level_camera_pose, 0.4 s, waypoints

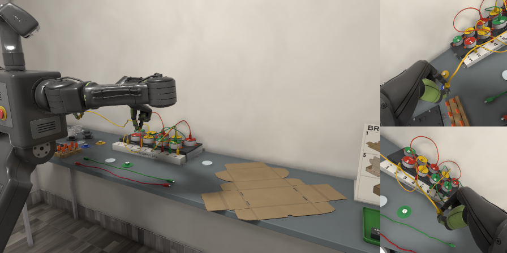R -230 326 1211, -8 100 4, 52 0 85, 1, tips 15 35 124, 16 57 126, 7 45 64, -10 43 56, -22 42 51. L -583 325 1427, 8 100 -3, -51 1 -86, 1, tips 15 -35 124, 16 -58 125, 7 -45 64, -10 -43 57, -22 -42 51. Base. Camera 1339, 0 26 97, 100 0 0
R443582553492600504552500585001t500500500i500500500m500500500r500500500l500500500 L354581607508600497449501414001t500500500i500500500m500500500r500500500l500500500 B500500500

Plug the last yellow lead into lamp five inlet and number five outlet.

R443582553492600504552500585000t501509497i501491497r499500500l501499501 L355581607507600497449501414000t501494498i501506498l501500500 B499510499
